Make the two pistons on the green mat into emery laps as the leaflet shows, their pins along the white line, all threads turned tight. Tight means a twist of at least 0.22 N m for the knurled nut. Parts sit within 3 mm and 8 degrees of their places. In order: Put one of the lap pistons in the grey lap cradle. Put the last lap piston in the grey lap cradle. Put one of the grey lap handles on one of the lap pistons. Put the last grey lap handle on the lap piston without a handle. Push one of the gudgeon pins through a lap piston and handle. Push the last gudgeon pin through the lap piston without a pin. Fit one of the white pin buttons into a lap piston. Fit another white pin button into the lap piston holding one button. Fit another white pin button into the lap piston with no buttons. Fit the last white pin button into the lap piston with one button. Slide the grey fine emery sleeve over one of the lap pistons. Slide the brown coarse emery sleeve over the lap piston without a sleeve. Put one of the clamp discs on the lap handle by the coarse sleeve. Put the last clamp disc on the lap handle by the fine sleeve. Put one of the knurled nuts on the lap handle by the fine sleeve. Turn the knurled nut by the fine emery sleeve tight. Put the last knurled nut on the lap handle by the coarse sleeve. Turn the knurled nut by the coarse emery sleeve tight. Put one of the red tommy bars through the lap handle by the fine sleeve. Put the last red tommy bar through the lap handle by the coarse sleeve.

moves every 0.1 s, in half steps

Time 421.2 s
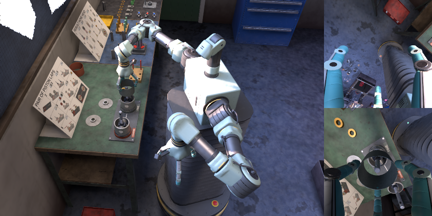C548 R453799568500600500543500410089t500446647i545525647m455525647e483743632 L521753406500600500412500548142t500582647i571459647m429459647e575724372

R502558502
R502546500
R502532500
R502518500
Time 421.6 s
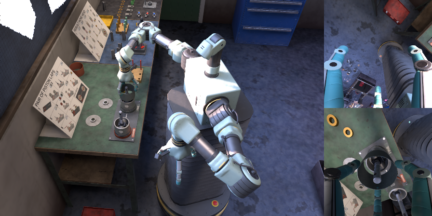C548 R453808568500600500543500410089t500446647i545525647m455525647e483747632 L521753406500600500412500548142t500582647i571459647m429459647e575724372

hold
hold
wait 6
R500498498
hold
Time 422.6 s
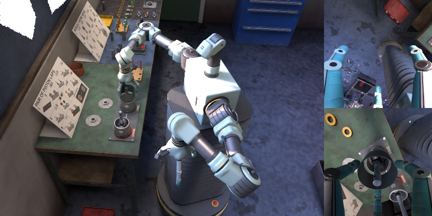C548 R453809568500600500543500410089t500446647i545525647m455525647e483748632 L521753406500600500412500548142t500582647i571459647m429459647e575724372

hold
hold
hold
R502500500
R502508498
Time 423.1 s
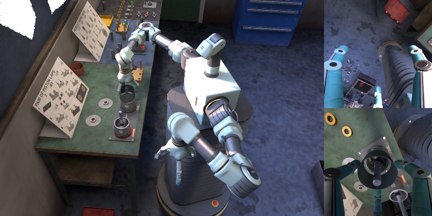C548 R453809568500600500543500410089t500446647i545525647m455525647e483748632 L521753406500600500412500548142t500582647i571459647m429459647e575724372

R502530498
R502554498
R502570500
R502572500
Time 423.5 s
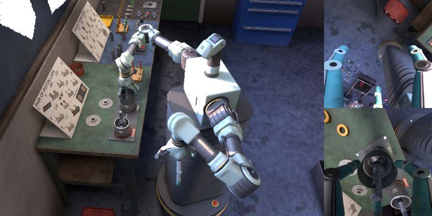C548 R453818568500600500543500410089t500446647i545525647m455525647e482751631 L521753406500600500412500548142t500582647i571459647m429459647e575724372

R502558500
R504542501
R504522501
hold
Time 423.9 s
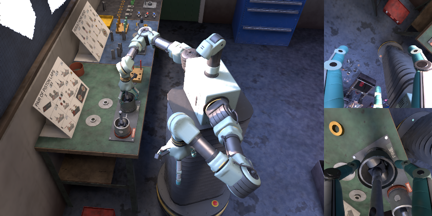C548 R453825568500600500543500410089t500446647i545525647m455525647e482755631 L521753406500600500412500548142t500582647i571459647m429459647e575724372

R502502500
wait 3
Rt500507500i492495499m509495499
Rt500500499i500500501m500500501
Rt500498500i501501500m499501500
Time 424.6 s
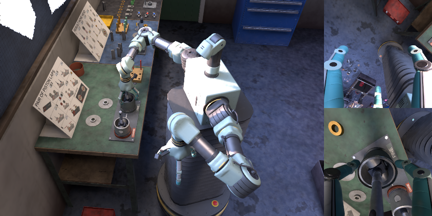C548 R453825568500600500543500410092t500445646i546526647m454526647e482755631 L521753406500600500412500548142t500582647i571459647m429459647e575724372

Rt500498500i502501500m498501500
Rt500497501i503502500m497502500
R502498500t500493500i507504500m493504500
Rt500492500i509506500m491505500
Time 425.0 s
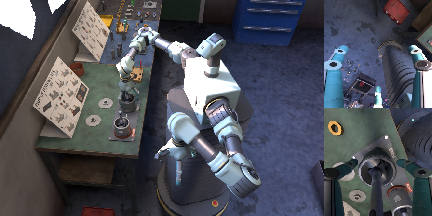C548 R453825568500600500543500410103t500439647i551529647m449529647e482755631 L521753406500600500412500548142t500582647i571459647m429459647e575724372

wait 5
Rm500501500
hold
hold
hold
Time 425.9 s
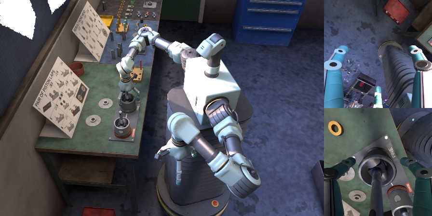C548 R453825568500600500543500410114t500435647i556532647m444532647e482755631 L521753406500600500412500548142t500582647i571459647m429459647e575724372

R502484500
R502468500
R502444500
R502426500
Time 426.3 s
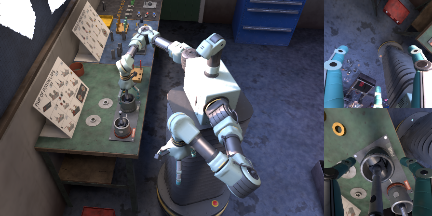C548 R453821568500600500543500410114t500435647i556532647m444532647e482754631 L521753406500600500412500548142t500582647i571459647m429459647e575724372

R502414500
R502408502
R500406508
R502412521
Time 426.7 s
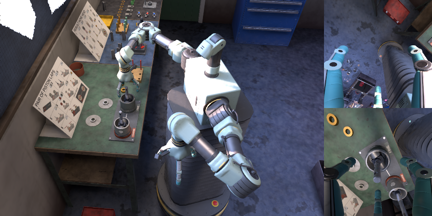C548 R453805568500600500543500410114t500435647i556533647m444532647e483747632 L521753406500600500412500548142t500582647i571459647m429459647e575724372

R500444557500504500500
R498482596500510500500
R497512622500516498500
R496524626500518498500
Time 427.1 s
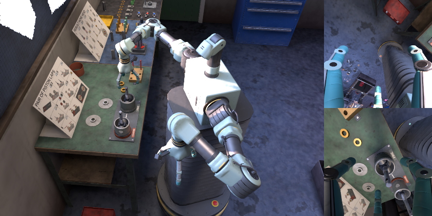C548 R452802583500600500538500408114t500435647i556533647m444532647e492745639 L521753406500600500412500548142t500582647i571459647m429459647e575724372

R496524605
R498518577502508500500
R499510543
hold
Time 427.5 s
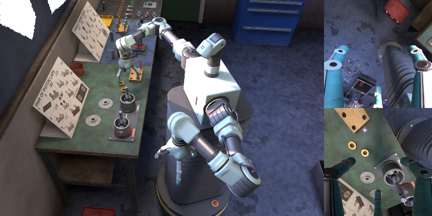C548 R452805595501600500534500406114t500435647i556533647m444532647e501747645 L521753406500600500412500548142t500582647i571459647m429459647e575724372

hold
hold
hold
hold
B498495506
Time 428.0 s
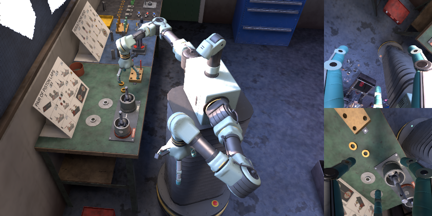C548 R452805595501600500534500406114t500435647i556533647m444532647e501747645 L521753406500600500412500548142t500582647i571459647m429459647e575724372

R502496500 B494487516
B489477527
B486468537
B482460547
